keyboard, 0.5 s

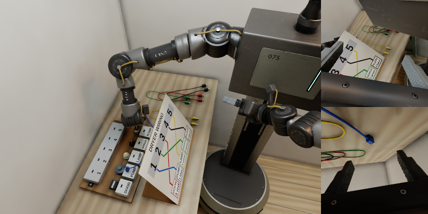R -179 965 808, -10 67 74, -99 0 -14, 80. L 258 671 562, -42 50 76, 82 57 8, 110. Base. Camera 1058, -4 77 64, 100 6 0

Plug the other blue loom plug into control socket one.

R> d6 f14 w27 i4 q2 j1
